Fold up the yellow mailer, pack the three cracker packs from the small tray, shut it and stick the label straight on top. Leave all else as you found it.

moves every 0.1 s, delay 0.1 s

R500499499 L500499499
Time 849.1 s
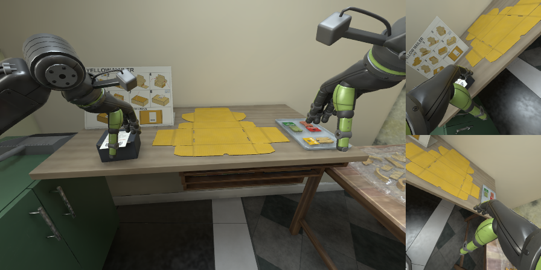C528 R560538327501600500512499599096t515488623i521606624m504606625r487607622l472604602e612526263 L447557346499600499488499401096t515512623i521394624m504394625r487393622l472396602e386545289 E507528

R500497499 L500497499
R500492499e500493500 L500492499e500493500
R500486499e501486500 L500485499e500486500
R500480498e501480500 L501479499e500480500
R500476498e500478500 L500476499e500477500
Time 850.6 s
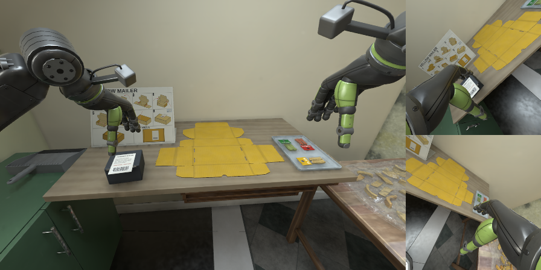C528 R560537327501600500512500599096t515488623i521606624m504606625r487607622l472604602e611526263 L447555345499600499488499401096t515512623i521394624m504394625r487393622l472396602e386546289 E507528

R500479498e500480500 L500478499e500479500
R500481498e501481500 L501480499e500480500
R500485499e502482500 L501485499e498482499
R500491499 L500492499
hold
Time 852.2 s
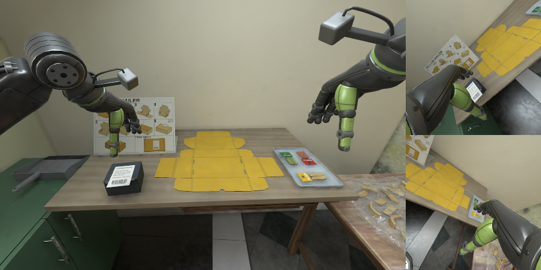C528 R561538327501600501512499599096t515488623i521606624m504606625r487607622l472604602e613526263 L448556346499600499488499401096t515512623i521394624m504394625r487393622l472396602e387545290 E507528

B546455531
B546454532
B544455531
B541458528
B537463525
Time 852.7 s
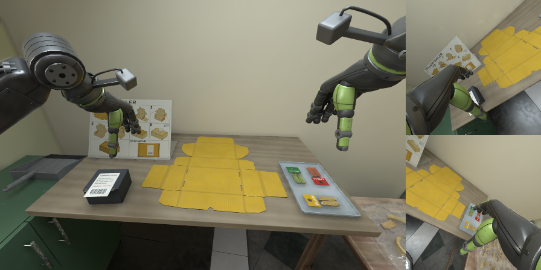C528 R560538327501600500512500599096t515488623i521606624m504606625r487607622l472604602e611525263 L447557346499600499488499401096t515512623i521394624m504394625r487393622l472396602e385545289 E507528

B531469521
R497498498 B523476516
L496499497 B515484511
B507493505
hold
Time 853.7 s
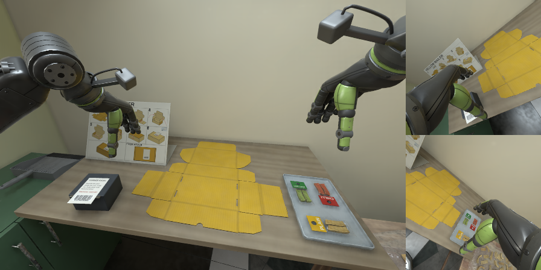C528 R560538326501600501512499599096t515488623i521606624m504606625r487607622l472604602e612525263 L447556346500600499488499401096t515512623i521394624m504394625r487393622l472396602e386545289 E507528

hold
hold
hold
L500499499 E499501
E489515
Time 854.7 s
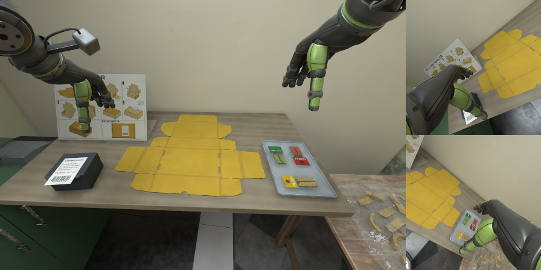C538 R546534335501600500499500600096t515488623i521606624m504606625r487607622l472604602e606521279 L431552339499600499501499400096t515512623i521394624m504394625r487393622l472396602e378541275 E499538

hold
hold
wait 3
Lt503498501i500498499
Lt530479502i501490496m500493499r500498499
Lt555449491i503474485m500482496r499488496l498496498
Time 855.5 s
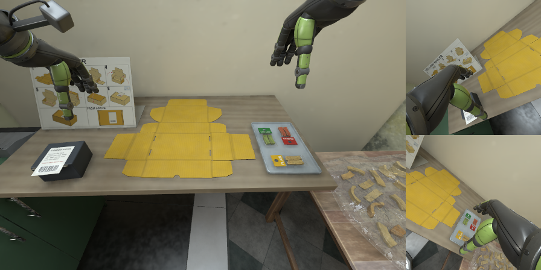C541 R541533337501600500495500600096t515488623i521606624m504606625r487607622l472604602e604520284 L427551337499600499505499400096t516512623i521394624m504394625r487393622l472396602e376539270 E497541

Lt554422471i505467477m500469489r497480491l494491493
Lt519413454i505473478m500464480r496469480l490485487
Lt488434461i503483483m500477485r496476483l491485485
Li501493492m501488490r498487489
Lt485485491i500497496m501495496r499495494l497494493
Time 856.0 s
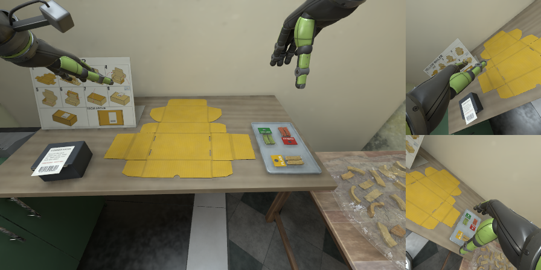C541 R541533337501600500495500600096t515488623i521606624m504606625r487607622l472604602e604520284 L427551337499600499505499400040t572411583i526360601m504353608r483361603l463384593e376539270 E497541

Lt492494497i500499499m500496497
Lt495497499i500499499m500498498
L502500500500501500500i500499498r500499499l499498497
L504503502500503500500t501500500i500499498
L507506505500506500500t501500500i500498497e502508506
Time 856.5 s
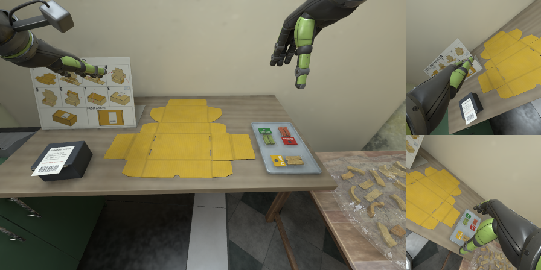C541 R541533337501600501495500600096t515488623i521606624m504606625r487607622l472604602e604520284 L427551337500600499505499400028t556396574i526359600m504347603r482356598l461379588e376540270 E497541

L510508507501509500500t499500500e504513510
L512511510501511500500e505517512
L514514511501513500500e505518511
L515517512502514499500e506523512
L516519514502515498500e507526512
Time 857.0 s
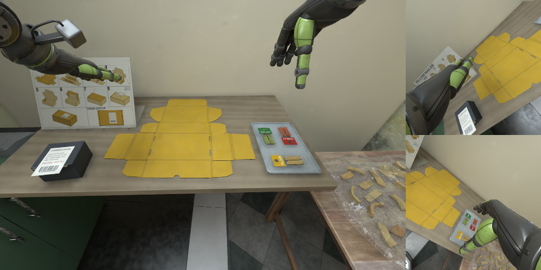C541 R541533337501600500495500600096t515488623i521606624m504606625r487607622l472604602e604520284 L432557342499600500488500401029t555396574i526357597m504347602r482355597l461380588e378546275 E497541

Re499502501 L517522515503516498500e508530511
L516525514504516497500e509535510
L515527515505516496500e509538507
L513530515505515496500e510541504
L510532514506514496500e512543502
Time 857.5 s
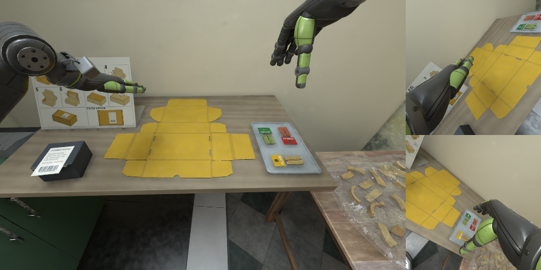C541 R541532337501600501495500600096t515488623i521606624m504606625r487607622l472604602e603520284 L441570350505600505459507409029t555396574i526357597m504347602r482355597l461380588e382563280 E497541

L507533512506512495500e511541498
L504535511506509495500e510542493
L500535510507507496500e511541491
L497536508507506496500e512540488
L494536506506504497500e511537485
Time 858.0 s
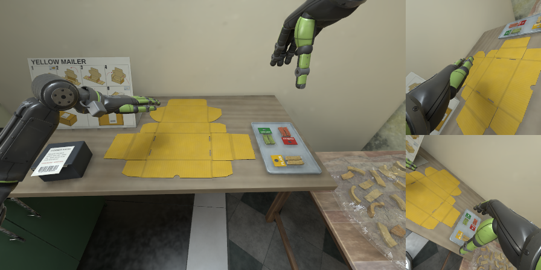C541 R541533337501600501495500600096t515488623i521606624m504606625r487607622l472604602e603520284 L445588357515598514443520421029t555396574i526357597m504347602r482355597l461380588e388585278 E497541

L492535504505502497500e511533484
L490534503505501498500e510529483
L489532501504500499500e509525483
L490527499503499500500e508521485
L491522498503499500500e506516488
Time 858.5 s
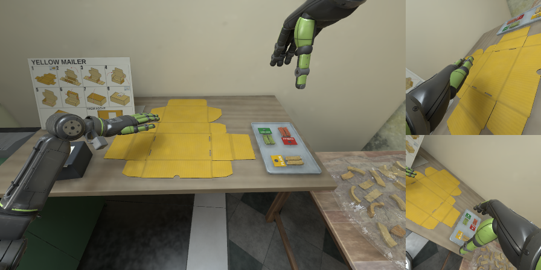C541 R541533337501600501495500600096t515488623i521606624m504606625r487607622l472604602e604520284 L441607360521595522441530425029t555396574i526357597m504347602r482355597l461379588e394603270 E497541

L493516498502499500500e505512491
R500499499 L495511499e503507494
L498505499e502503498
hold
hold
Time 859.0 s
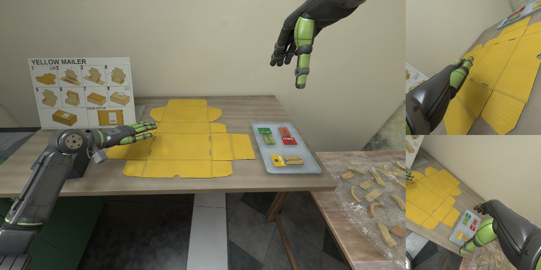C541 R541533337501600501495500600096t515488623i521606624m504606625r487607622l472604602e604520284 L437616360520595525442533426029t555396574i526357597m504347602r482355597l461379588e396608265 E497541

hold
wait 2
L500498498
L500497498
hold
hold
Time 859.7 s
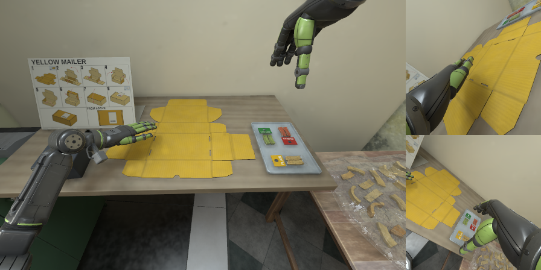C541 R541533337501600500495500600096t515488623i521606624m504606625r487607622l472604602e603520284 L438615360520595525442532426029t555396574i526357597m504347602r482355597l461379588e396608265 E497541

hold
Rt504502501i500502499
Rt531521502i501510496m500507499r500502499
Rt555551491i503526485m500518496r499512496l498504498
Rt553578471i505533477m500531489r497520491l494509493 Ll500498497
Rt518587455i505527478m500536480r496532480l490515487
Rt488566461i503517483m501523485r496524483l491515485
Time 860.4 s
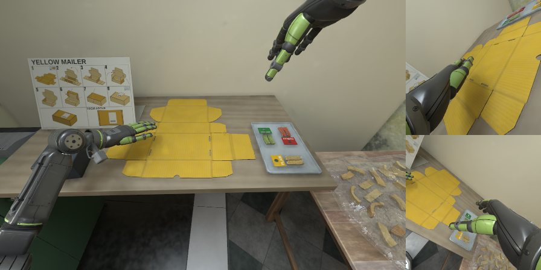C541 R541533337501600500495500600076t571536614i524628612m504626621r486619617l470607600e603520284 L437615360520595525442532426029t555396574i526357597m504347602r482355597l461379588e396608265 E497541

Ri501507492m501511490r498513488
Rt486514491i500503496m500505495r499505494l497506493 L500499499
Rt491506497i500502497
Rt495503499
R498500498499499501500m500502499l499502497
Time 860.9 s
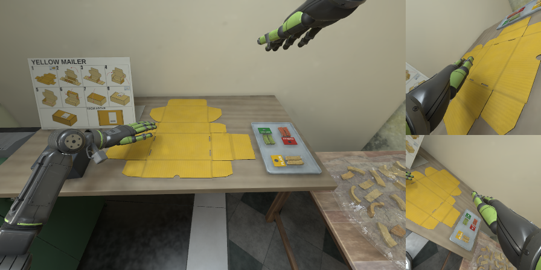C541 R541533337501600501495500600029t558602575i526641601m504652603r483644598l461621588e603520284 L437615360520595525442532426029t555396574i526357597m504347602r482355597l461379588e396608265 E497541

R494503497498498503500m500501499
R489506497497496506500
R484508495496494509500e501505502
R480509493494493511500e502506502
R476510491492492514500e502508503
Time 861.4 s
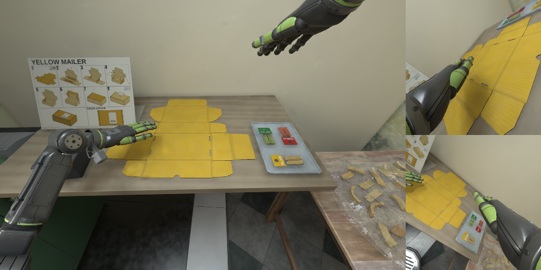C541 R536535336493600496489503599028t556604575i526641601m504653602r482645598l461620589e604522285 L437615360520595525442532426029t555396574i526357597m504347602r482355597l461379588e396608265 E497541

R471510488490491517500e503511504
R468509486489491520500e503514505
R466505483487491523500e504517505
R466500481485492526500e504517504
R465494480483493529500e505517503
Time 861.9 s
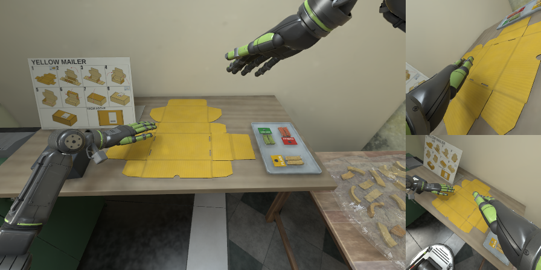C541 R520540329464590474470515594028t556604575i526641601m504653602r482645598l461620589e605528287 L437615360520595525442532426029t555396574i526357597m504347602r482355597l461379588e396608265 E497541

R467487481480495532500e505521504 Ll499498497
R471480484478498534500e505521503
R477473490475501536500e506524502
R483467498472503537500e506524501
R491464508469506538500e505525501
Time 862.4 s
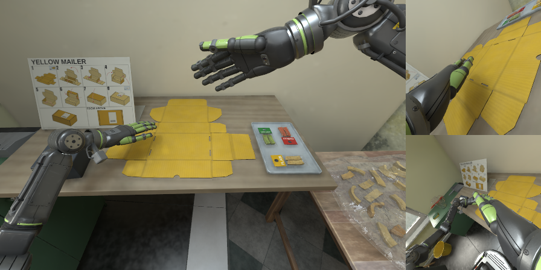C541 R501531320427541446451524584028t556604575i526641601m504653602r482645598l461620589e608538289 L437615360520595525442532426029t555396574i526357597m504347602r482355597l460379588e396608265 E497541

R498463519466510537500e504525501
R503466530463512535500e502524502
R505472538460513534500e498524505
R506481542457512532500
R507490545454510531500
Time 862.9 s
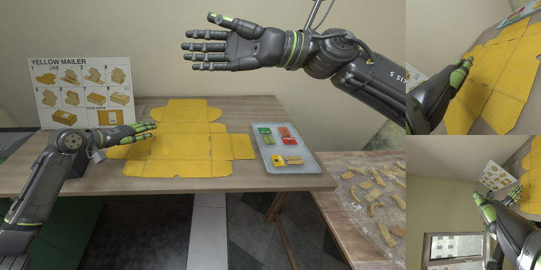C541 R499510332419454462444538574028t556604575i526641601m504653602r482645598l461620589e609551290 L437615360520595525442532426029t555396574i526357597m504347602r482355597l460379588e395608265 E497541

R508500546453508531500
R510511545452508530500
R512524545451508530500
R514536541451508529500
R514549536451509528500e487524506
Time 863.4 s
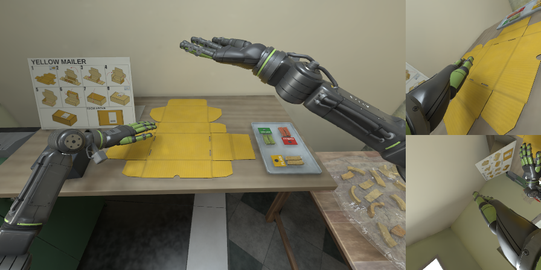C541 R506511360459416536426553541028t556604575i526641600m504653602r482645598l461620589e603564295 L437615360520595525442532426029t555396574i526357597m504347602r482355597l460379588e396608265 E497541

R513557529452509526500e487524504
R512564520453510525500e486526503
R511571511453511525500e486528501
R511577502452512525500e487530498
R513582495450512528500e488532494
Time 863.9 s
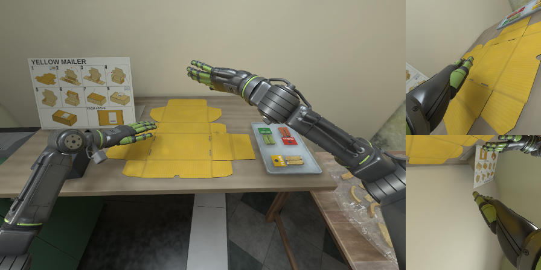C541 R515545377503469595407534514028t556604575i526641600m504653602r482645598l461620589e596578297 L437615360520595525442532426029t555396574i526357597m504347602r482355597l460379588e396608265 E497541

R515581491450513531500e491534489
R517572489453513533500e493534485
R517559489459513533500e496530483
R516549490465513531500e499526482
R515541489469513528500e500522482
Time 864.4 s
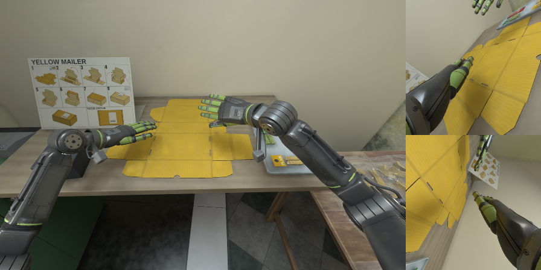C541 R523588373514558580403492523028t556604575i526641600m504653602r482645598l461620589e592595290 L437615360520595525442532426029t555396574i526357597m504347602r482355597l460379587e396608265 E497541

R514534488472512525500e500520483
R513529488475511523500e499517484
R511524489479510520500e499515485
R509518490482509517500
R507515491485508513500
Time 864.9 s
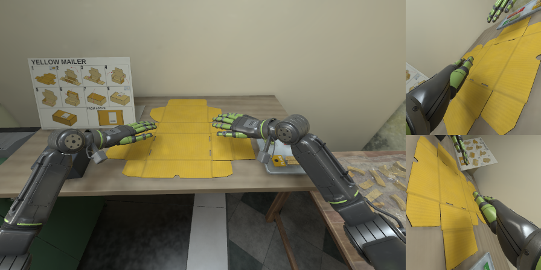C541 R529608366491591540421469553028t556604575i526641600m504653602r482645598l461620589e592606281 L437615360520595525442532426029t555396574i526357597m504347602r482355597l460379587e396608265 E497541

R506511493488506510500
R505507495492504507500
R503503496495502505500
R501501498498501502500
hold
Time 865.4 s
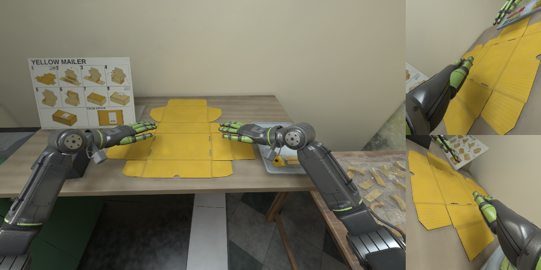C541 R531614362477595523433467567028t556604575i526641600m504653602r482645598l461620589e592609277 L437615360520595525442532426029t555396574i526357597m504347602r482355597l460378587e396608265 E497541

R500499499 Ll500498497
hold
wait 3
R500498498
hold
hold
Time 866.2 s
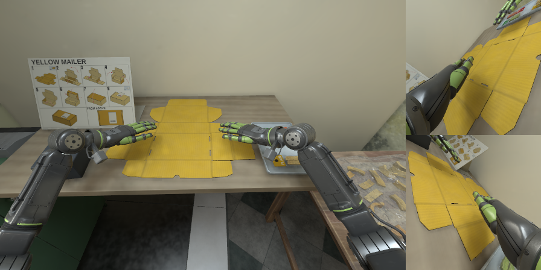C541 R531614361477595523433468567028t556604575i526641600m504653602r482645598l461620589e592609276 L437615360520595525442532426029t555396574i526357597m504347602r482355597l461379587e396608265 E497541

hold
R499508499 L500508499
R497518500 L499519499
R495528500 L499530499
R495534500 L499535499501500500500
R496534499 L499534498
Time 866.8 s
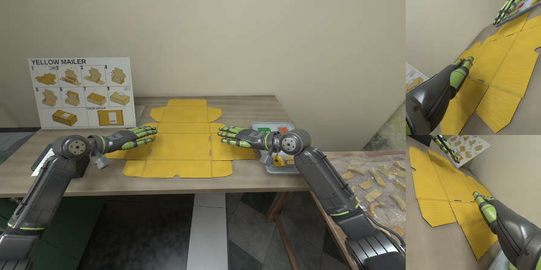C541 R530622362477595523433468567028t556604575i526641600m504653602r482645598l461620589e591611274 L437623360520595525442532426029t555396574i526357597m504347602r482355597l461379587e396610262 E497541

R496529499 L499529498
R498520499 L499521499
R500513500 L500514499
R501508499m500500501 L501506499
hold
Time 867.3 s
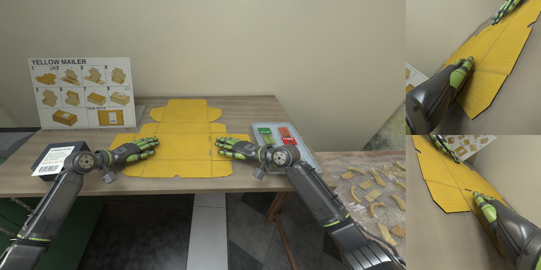C541 R528635362477594524433467567030t556604575i526643598m504654601r482645597l461620588e589615271 L437636360521594526442533426030t555396574i526356596m505346601r482355597l461378587e399615259 E497541

Ri501501498 Li501501501
Rm500499500l500502497 Lm500502503
R500503498 L500502498i501501502r500501502
R500503491i501500498m500499501l499503496 L500502490m500503503
R500503481498500499500i501500498m500498503r500499502e503505487 L501502480i501502502m500502502
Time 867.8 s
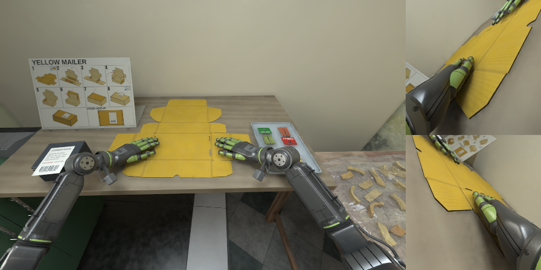C541 R528635362476594525434465566030t556604575i527644597m504655600r482646596l461621588e589616270 L437637360521594527442534426031t555396574i527355596m504345600r482354596l461378587e399615258 E497541

R501503470i501500498r500498502l499502496 L501502468499499501500i501501502m500502503r500501500
R501503461498499499500i501500497m500496504r500498502l499502496 L500502459i501501501m500504505r501501501
R501503454i501501496r500497503l500500499 L500502451498499501500i500502502m501504504
R500503451498498498500i501500497m501496505l500499501 L500502448i500503503m501503503r501503503
R500503454i501500500m501496505l500501498 L500502450i500502502m501504504e490497455
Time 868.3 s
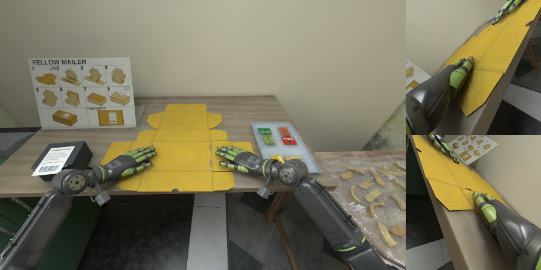C541 R528636347475594525433465566031t556604575i527644595m504655600r482646596l460622587e594618258 L437637343521594528443535425031t555396574i527355596m504345600r482354596l461378587e394616242 E497541

R501503458i500501501l500502497 L500502455498500501500i500503503m500505506e493496459
R501503466497499499500m501495505l500502496 L500503464r500502503
R501502475i499498503r501497503l500502496 L500502473r500503504
R500494487m500495506l500502496 L500494485i500503503m501505505r500502503
R501486496498499499500m500495506r500497503l499502496 L502485495m501505505
